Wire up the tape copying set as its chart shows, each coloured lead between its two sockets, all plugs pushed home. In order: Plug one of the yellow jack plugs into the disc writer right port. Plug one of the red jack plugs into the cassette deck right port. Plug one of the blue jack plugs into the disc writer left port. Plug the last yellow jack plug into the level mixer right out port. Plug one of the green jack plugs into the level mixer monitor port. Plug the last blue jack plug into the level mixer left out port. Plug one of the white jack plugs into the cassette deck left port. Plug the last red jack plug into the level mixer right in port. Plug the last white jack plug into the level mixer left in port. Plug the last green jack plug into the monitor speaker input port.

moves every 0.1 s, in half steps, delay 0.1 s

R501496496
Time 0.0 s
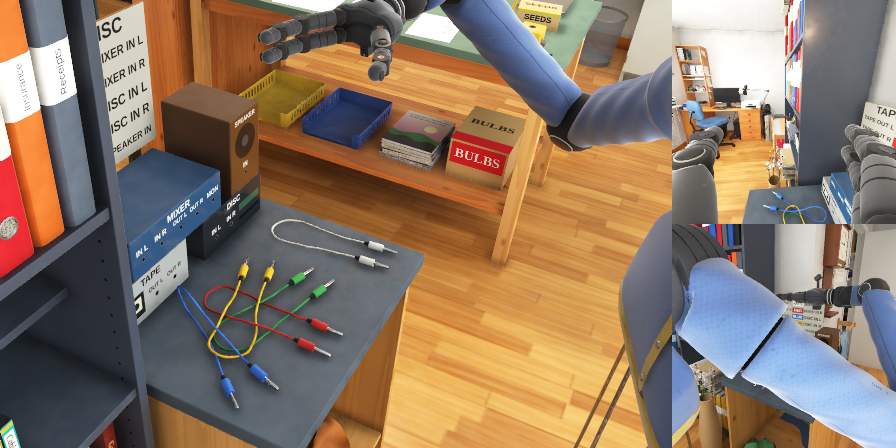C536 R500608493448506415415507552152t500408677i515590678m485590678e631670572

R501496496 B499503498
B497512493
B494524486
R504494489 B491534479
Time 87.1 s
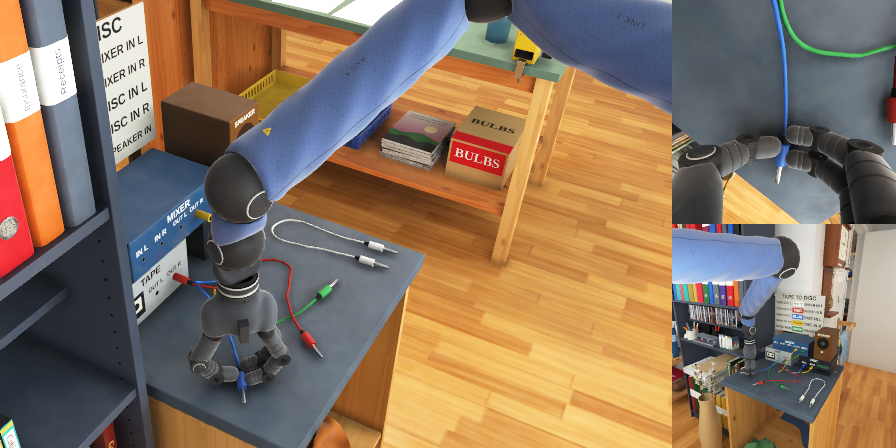C536 R474719437500600498596500527004t500485658i515511660m485512659e553574487

Rt500514492m500487494
Ri500489494
hold
hold
hold
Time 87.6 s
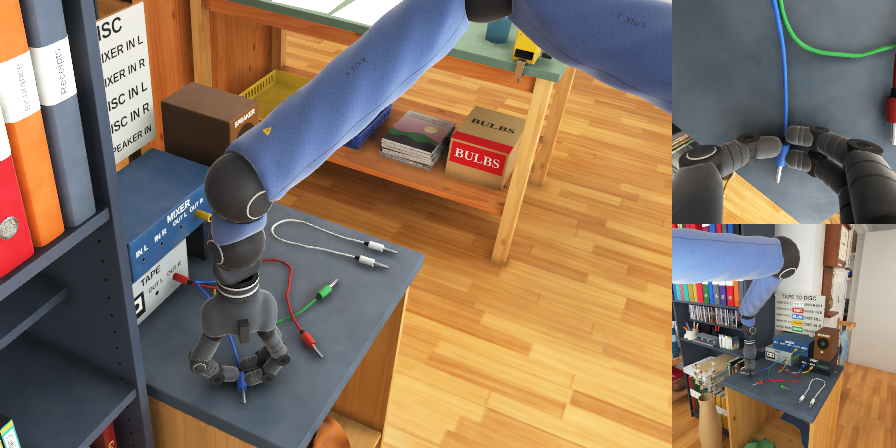C536 R474719437500600498596500527003t500486658i515511660m485512660e553574487

R500476500502502501500
R499456502500508504500
R498456510501520513500
R500464522503532520500
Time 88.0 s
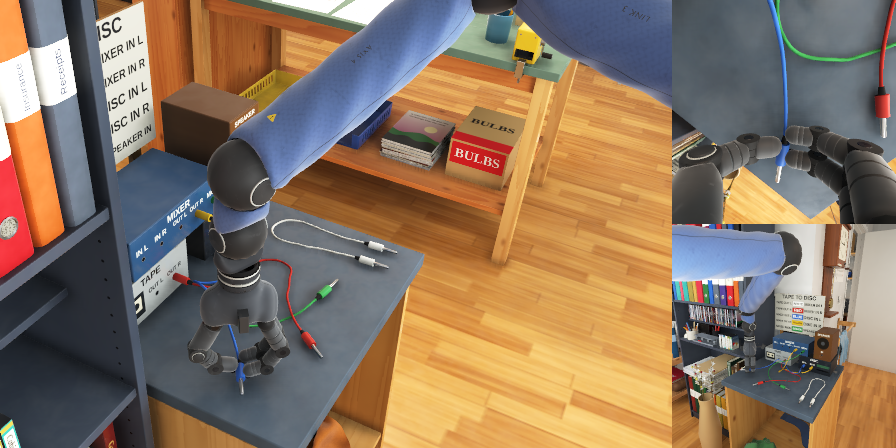C536 R473713438497600498597503523003t500486658i515511660m485512660e555571488

R496466526502540522500
R494468528502544522500
R495472530501546520500e540502531
R492470531499548519500e537502527
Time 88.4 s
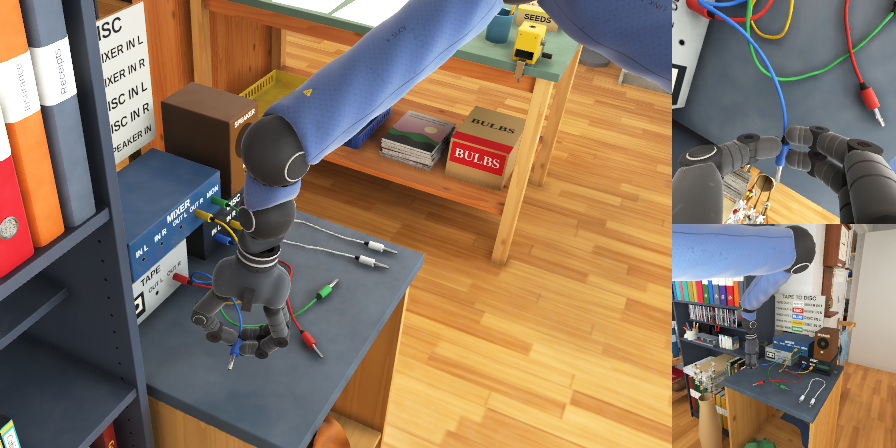C536 R471706446480598504597521487003t500486658i515511660m485512660e567570498

R491468533497552518500e534504524
R492470538496552516500
R491470539493554512500
R489470539492554510500
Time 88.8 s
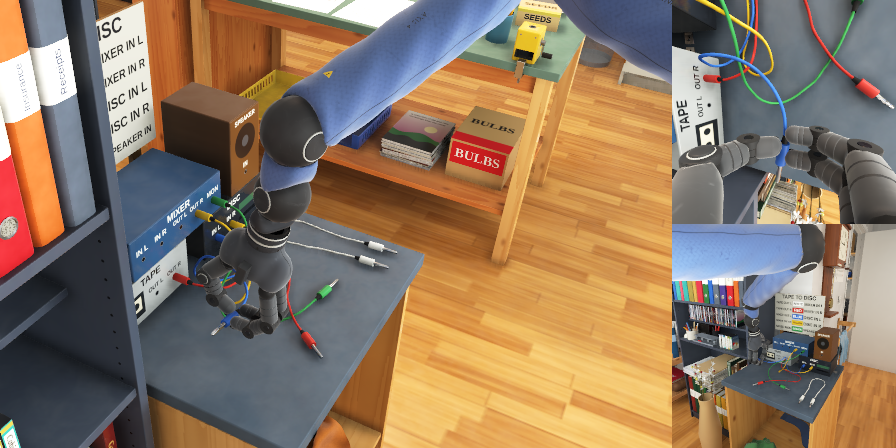C536 R469699455471595510580530449003t500486658i515511660m485512660e574571503

R489474539490554509500
R488474541488556508500e513506510
R488474541489556506500
R487474538491554505500
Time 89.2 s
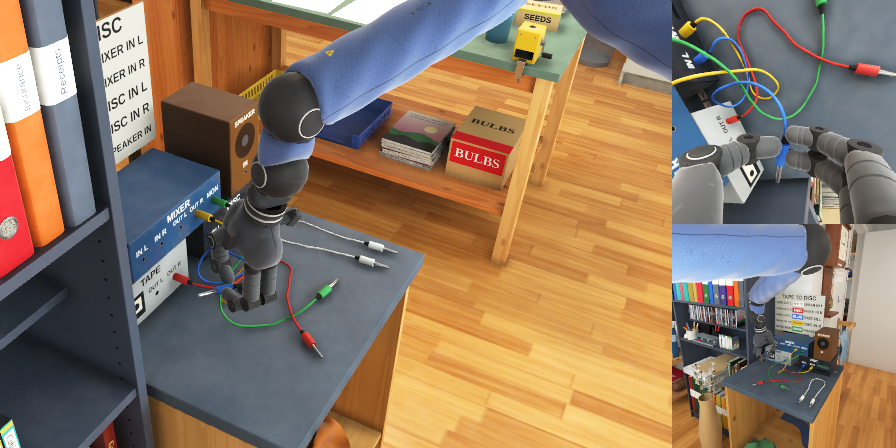C536 R466694465471595514549528417003t500486658i515511660m485512660e577571505

R488480536493554502500
R488480536492554499500
R486482535493554495500e474500483
R489484534495552491500e461498474
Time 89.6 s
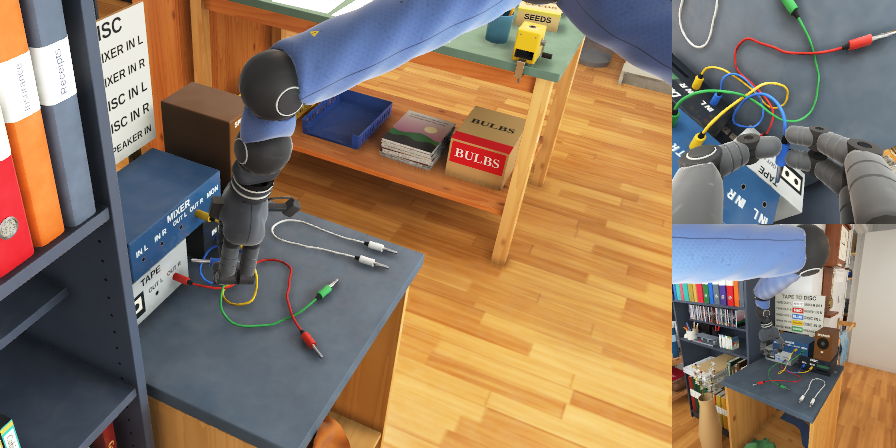C536 R464691472477596518516522404003t500486658i515511660m485512660e576572504

R488486530498550489500e454504469
R490492526499546487500e443492458
R491496524500540485500e435470447
R489496522500534485500e433462440
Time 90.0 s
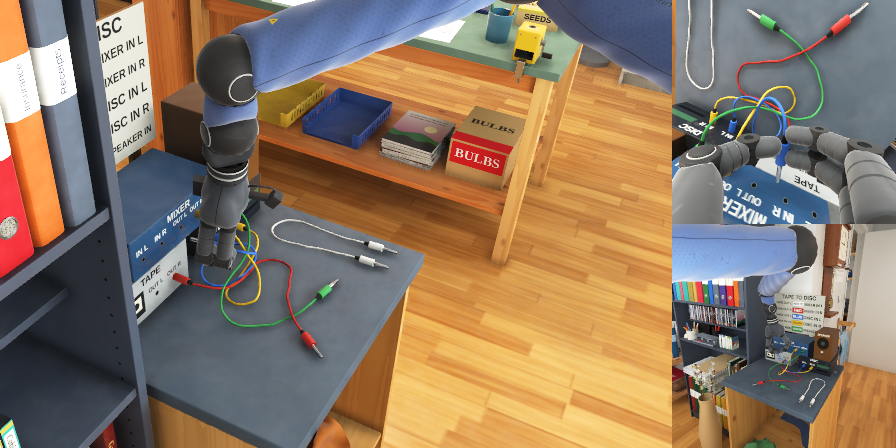C536 R462689480494598520478519404003t500486658i515511660m485512660e563568495

R486496518499528487500e439472442
R483498517500520489500e447488449
R482500514500512494500e461502463
R486500509e473508476
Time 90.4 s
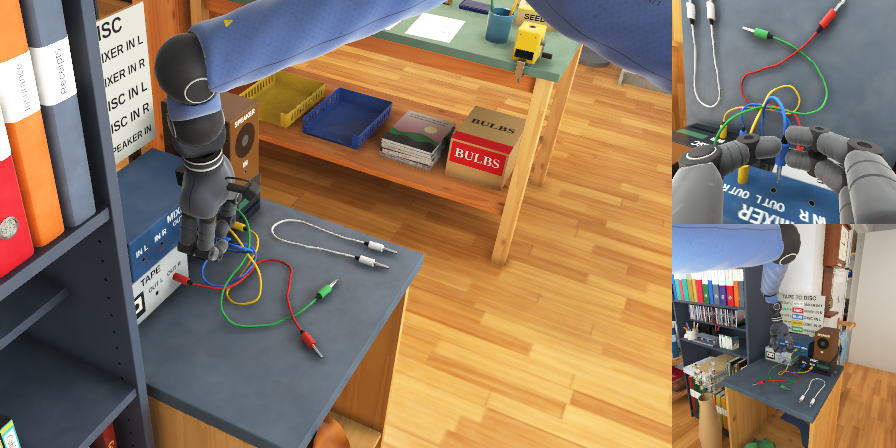C536 R458690485506598519464520409003t500486658i515511660m485512660e553563485

R492500503
hold
hold
hold
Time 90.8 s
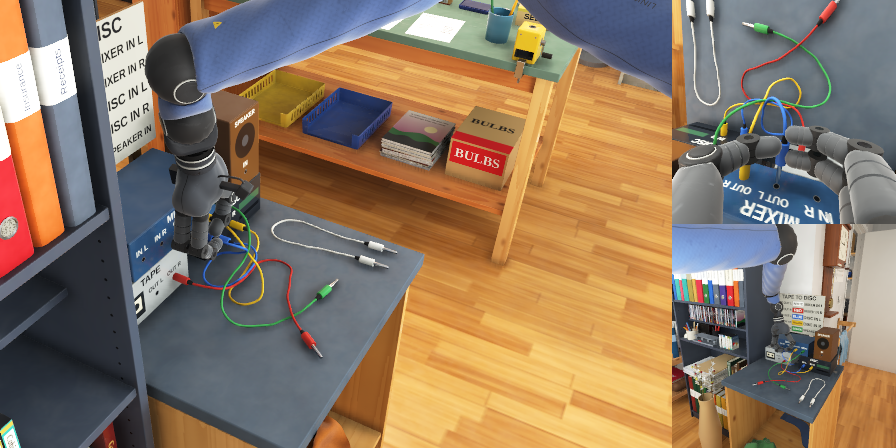C536 R457690485506598519464520409003t500486658i515511660m485512660e552564484

hold
hold
R501496498499498497500
R499494497498498495500
R497494497498500495500
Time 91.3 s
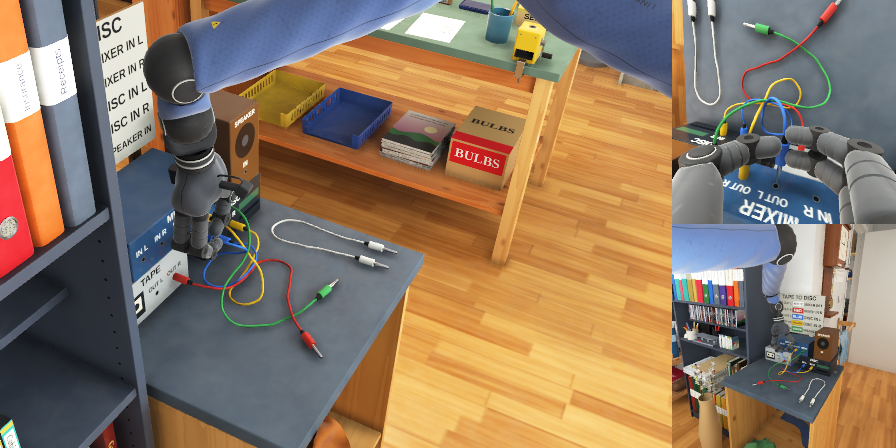C536 R457690485507598518466520408003t500486658i515511660m485512660e551564483

R496496499500500496500
R495496502
R492496503
R490496503
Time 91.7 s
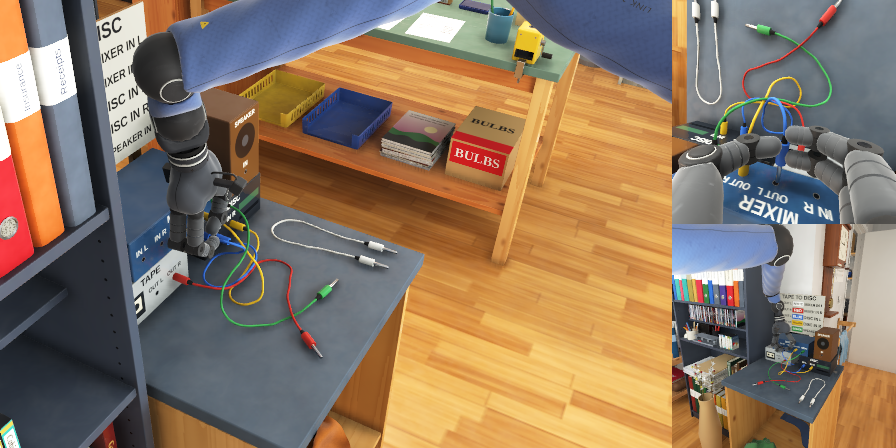C536 R455690486509598518466520408003t500486658i515511660m485512660e549564481

R491496501
R491496501500500500500
R490496503t500515491i500488493m500487493
R491496501
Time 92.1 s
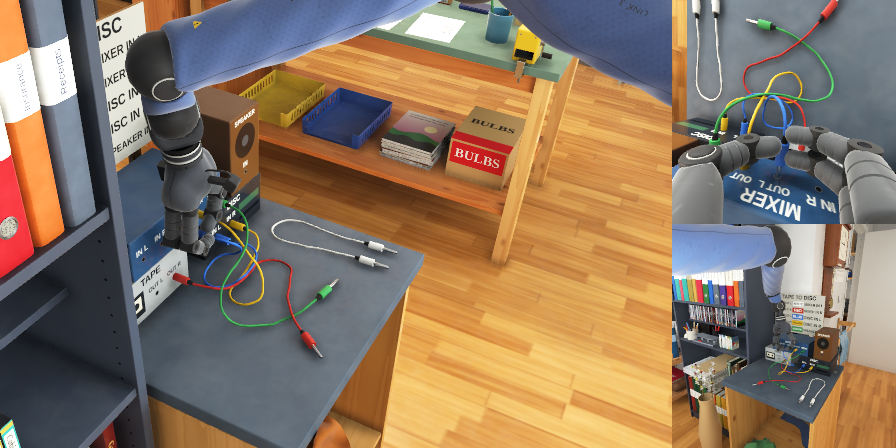C536 R453690487510598517466520408003t500486658i515511660m485512660e547566479

R490496503500498500500
R488496504
R486494503
R486494503
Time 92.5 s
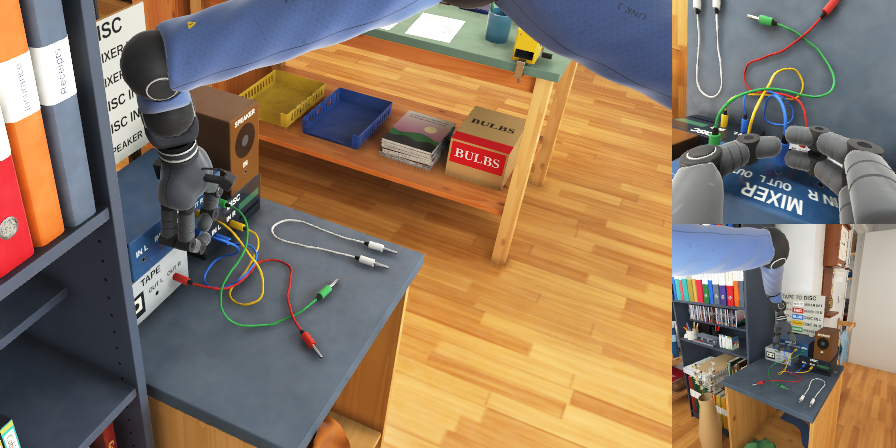C536 R451690488510598517467520408003t500486658i515510660m485512660e546566478

R486494503
R484494502
R481494503
R483494506
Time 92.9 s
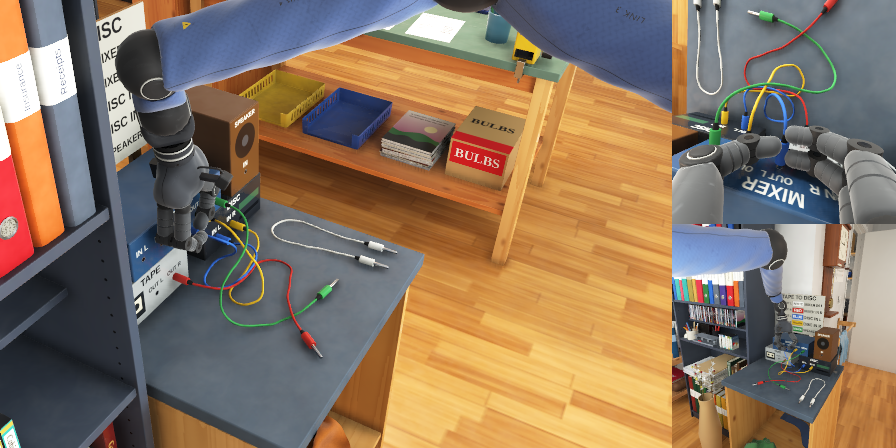C536 R449690489510598517467520408003t500486659i515510660m485512660e544567476

R486494503
hold
hold
R499496497i500488494
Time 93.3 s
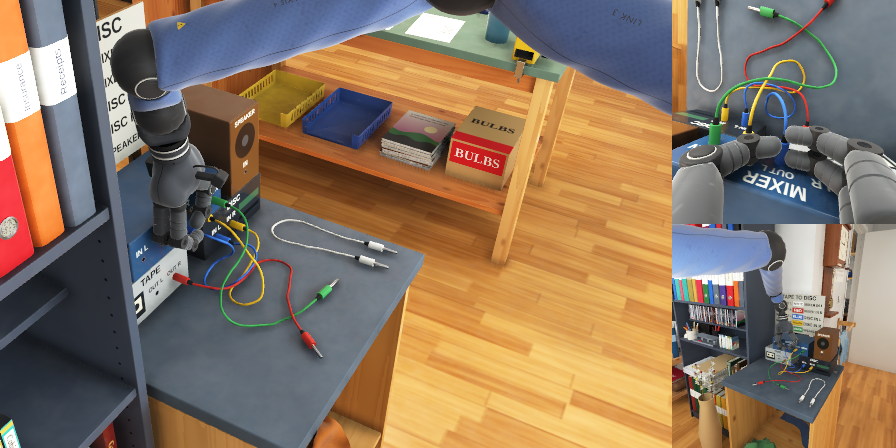C536 R448690490510598517467520408003t500486659i515510660m485512660e543568475

R502498494t500509494i500494496m500493495
R502498494t500499498i500503499m500502498
R505494493499500502500t500494501i500509501m500507500
R518478488502496507500t500494501i500509501m500507501
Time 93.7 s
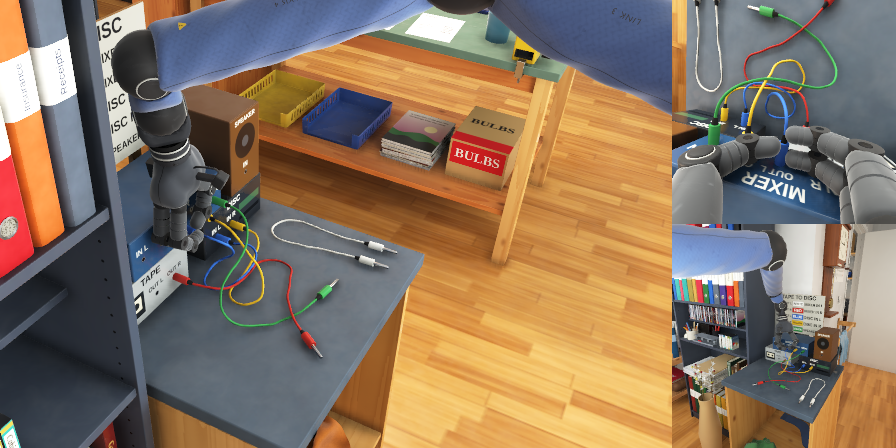C536 R449690489509598517466519408008t500483658i515513659m485514659e544567477

R531464482506488513500t500496500i500506501m500505501
R539468489508476518500t500497499i500504500m500504500
R539484500508464518500t500498500
R536494508506458517500t500499500
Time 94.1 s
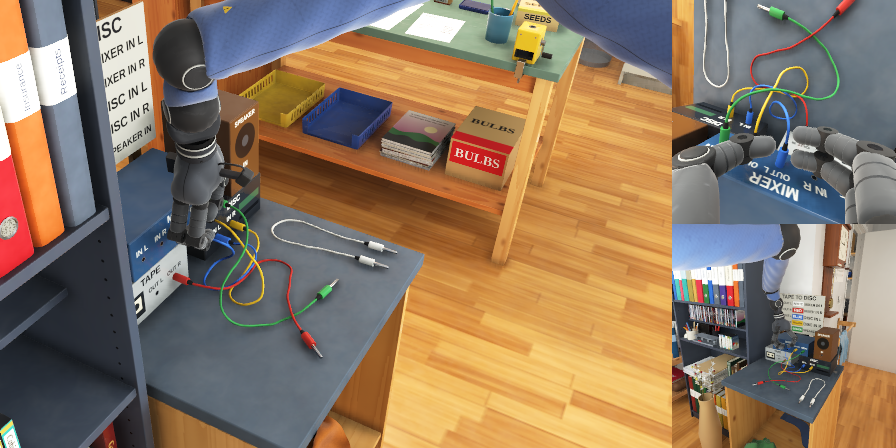C536 R456685488494597523481522404020t500478658i515520660m485520660e560559490

R534498507504456517500e583504567
R538498508506454513500e591520570
R541498510508452512500e584514559
R545502511510450506500e574506546
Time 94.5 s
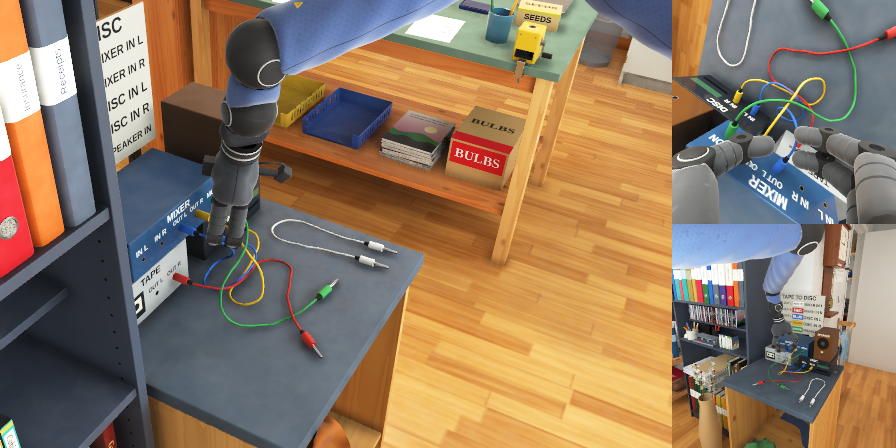C536 R463685490475594523513527405021t500478658i515521660m485521660e578559503

R546504509514448501500e572530547
R545506511517448500500
R546512514520450499500
R548512515521448495500
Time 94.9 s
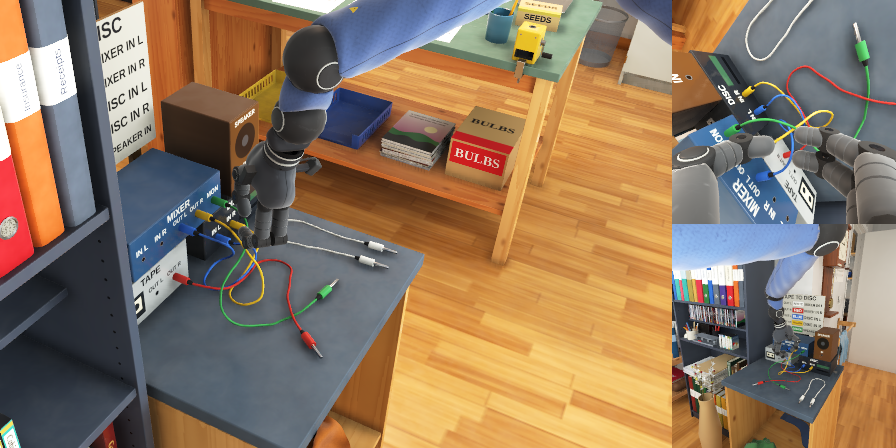C536 R472686493467591524544537418021t500478658i515521660m485521660e590562510

R551512513518448492500e563528531
R552512516516448487500e558528527
R552514516518448481500e540518518
R548512515519450479500e537522516
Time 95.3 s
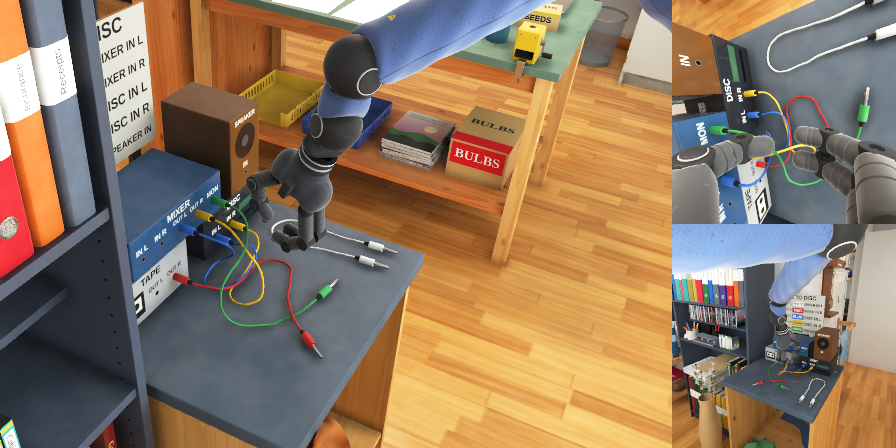C536 R484690498465591523578542454021t500478658i515521660m485521660e605565517

R549514513520452482500e529524514
R551516513524450483500e532516512
R548512515523450485500e539528515
R548514515518450486500e549530517
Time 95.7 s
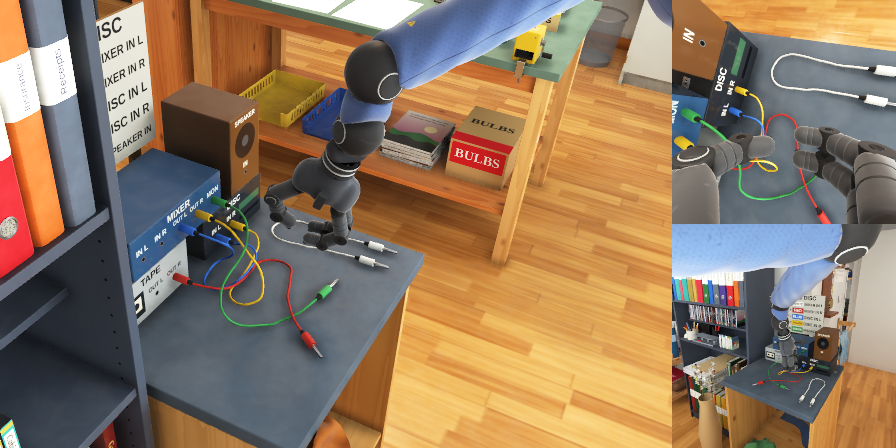C536 R495694501467591526593535494021t500478658i515521660m485521660e613569520

R548516515515448484500e544516513
R542516512509448482500e531504508
R539516511506450479500e531514508
R538514513507452477500e527526508
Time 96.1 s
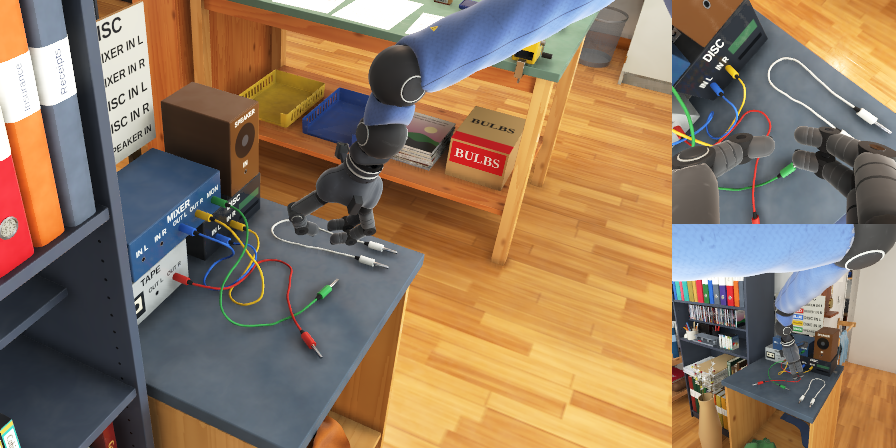C536 R505698505471593521591521535021t500478658i515521660m485521660e622571522

R540516513507452477500
R536516512502452477500
R536516512501452477500e507514503
R534514511496454477500e509522504
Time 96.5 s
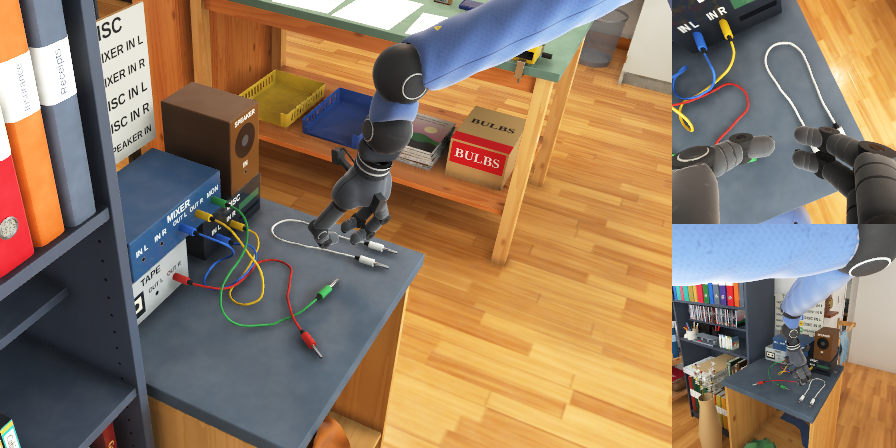C536 R512702508479596516577506563021t500478658i515521660m485521660e624573523

R534516511492458477500e496516500
R531516510490460477500
R527514508492462476500
R525516508495470479500
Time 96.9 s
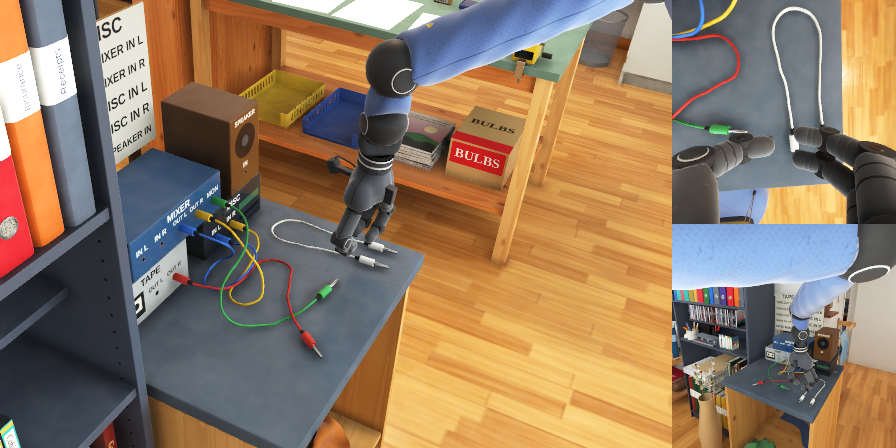C536 R520707510493600506553499585021t500478658i515521660m485521660e624576523

R519516505497476481500
R512518503498486489500
R504518500500494496500
R503510499
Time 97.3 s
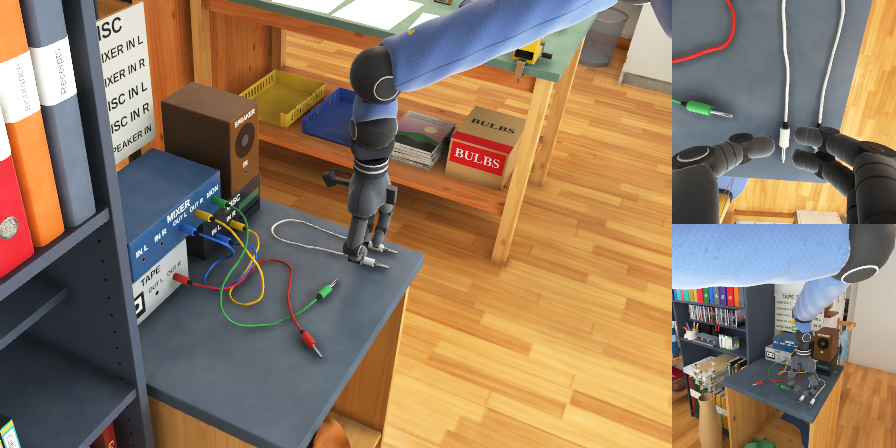C536 R524712512503600503538496592021t500478658i515521660m485521660e617576522

hold
hold
hold
R494510498500502500500
R489524500
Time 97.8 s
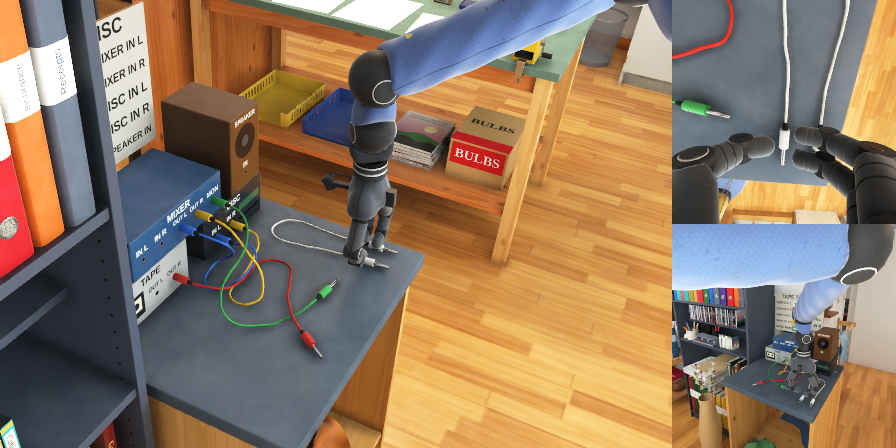C536 R523713512503600503538496592021t500478658i515521660m485521660e616577522

R492526499500502500500
R496520499
R501510498
hold
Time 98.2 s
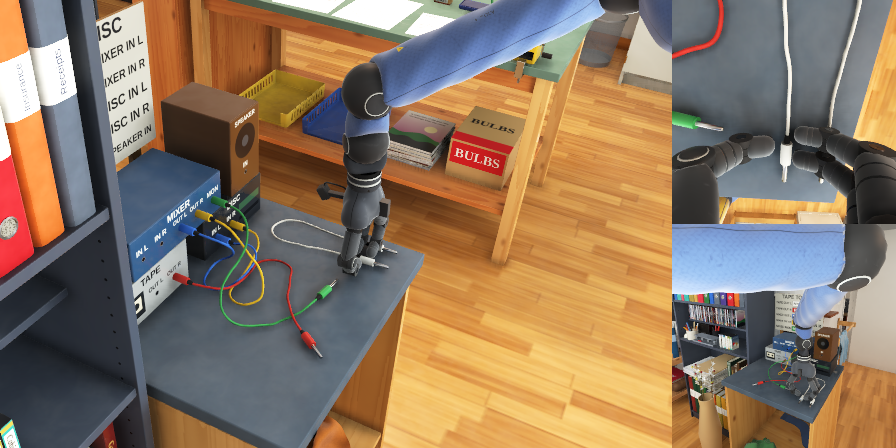C536 R522719512504600502539496592020t500478658i515521660m485521660e614580521

Rm500500501
Rt500505500i500496500m500497501
Ri500495500m500496500
Rt500505500i500495500m500495500
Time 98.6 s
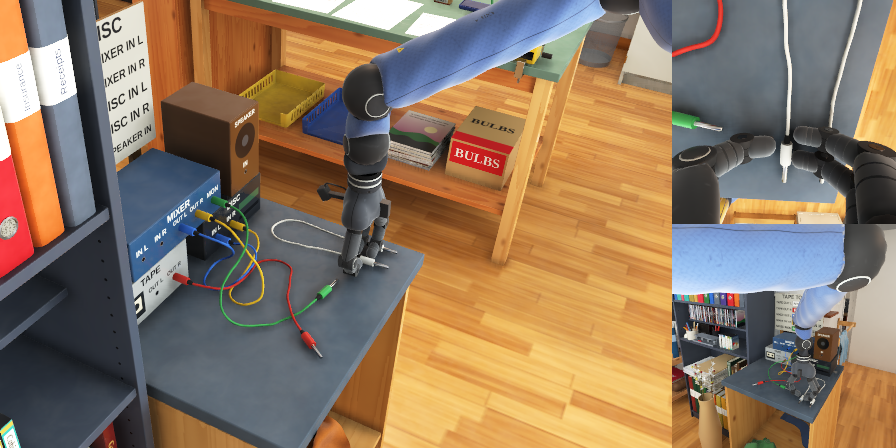C536 R522719512504600503539496592014t500481658i515518660m485518660e614580521

Rt500503500i500495500m500495500
Rt500503500i500495500m500496500
Rt500503500i500495500m500501500
Rt500498500i500495500
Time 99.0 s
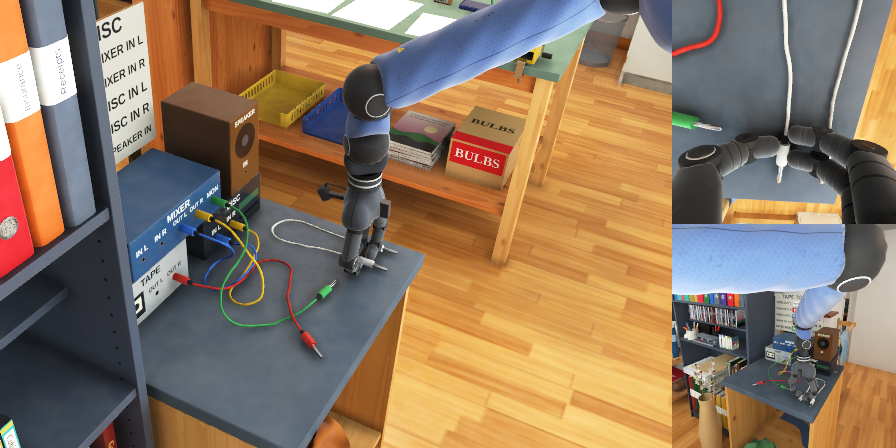C536 R522719512503600502539496592007t500484659i515513660m485514660e614580521

Ri500495500
Rt500505497i500496497m500495498
Rt500512494i500493495m500490496
Rt500516491i500490493m500487494
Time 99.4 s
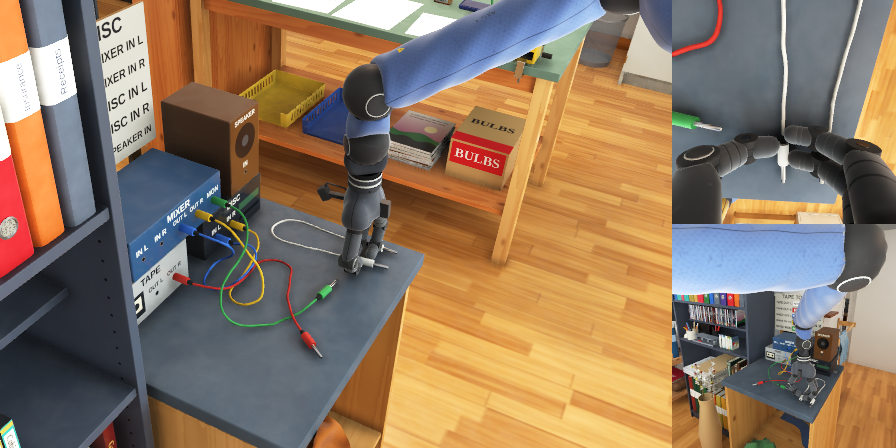C536 R522719512503600502539496592004t500485658i515510659m485514659e614580521

Rt500513493i500491495
Ri500490495
Rt500514492i500490494m500488494
Ri500489494m500487494
R501494496t500515491
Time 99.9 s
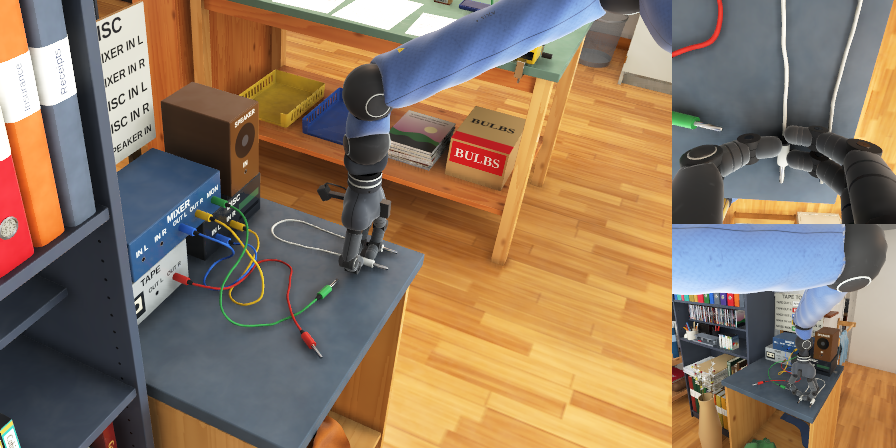C536 R522719512503600502539496592003t500486658i515510660m485514659e614580521

R500476496501504503500
R497458490500510504500
R492458476498524510500
R484468464497540518500
